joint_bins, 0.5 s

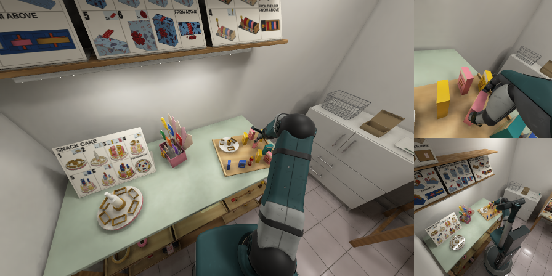R joints 22 47 91 2 29, 698 -227 90, 22 22 -95, 71 -70 0, 32, tips 15 14 124, 15 79 126, 6 44 72. Torso joints 671. Base. Head -3 45. Camera 22 169 786, 71 -4 -70, -5 -100 0

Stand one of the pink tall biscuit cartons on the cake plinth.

126 132 112 151 75 79 128 128 128 128 128 128 128 128 128 128 128 128 128 128 128
